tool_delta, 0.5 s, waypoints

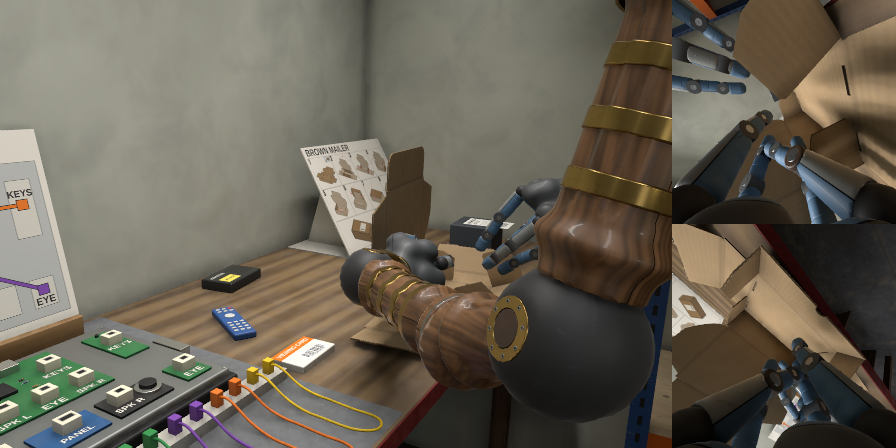R 310 287 1041, -58 74 35, -48 3 -88, 0, tips 0 26 161, 24 6 188, -1 35 190, -32 4 190. L 172 314 1017, 44 23 87, 24 90 -36, 0, tips 0 -26 162, 32 -6 189, -1 -34 190, -34 -4 190. Base. Camera 401, 0 22 98, 100 -1 0

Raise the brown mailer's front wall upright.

R564523496516490522500t500502499i508500501m500498500 L492509500502503496500t500499499i500500500m500501500r482523501 B500500501
